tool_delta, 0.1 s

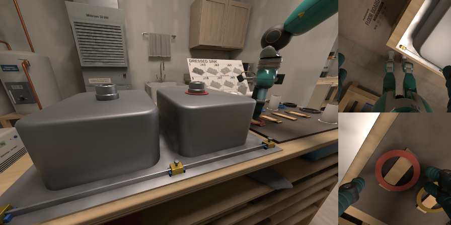R 320 142 400, -1 100 0, 55 1 83, 80, tips 0 -49 146, 12 48 147, -12 48 147. L -309 -153 107, 0 100 0, 70 0 72, 126, tips 0 75 145, 12 -74 147, -12 -74 147. Base. Head -46 20. Camera 196, 0 34 94, 100 0 0

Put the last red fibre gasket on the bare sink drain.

R501501503500500500501t500500500m500500500 B500500500
